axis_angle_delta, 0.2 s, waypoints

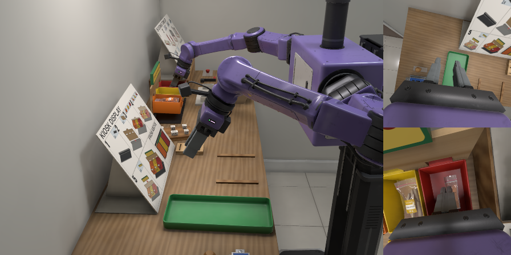R 566 -682 82, 46 -3 -89, -7 -100 -1, 2. L 469 289 274, 50 -4 -87, -9 -100 0, 32. Base. Camera 457 1116 725, 1 -90 -43, -100 0 -3

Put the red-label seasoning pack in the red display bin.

right position: 0.1 0.0 -1.1; rotation: -0.67 -0.58 -0.46 0.1; gripper: 0.4
left position: 0.0 0.0 0.0
base: 0.0 0.0 0.0
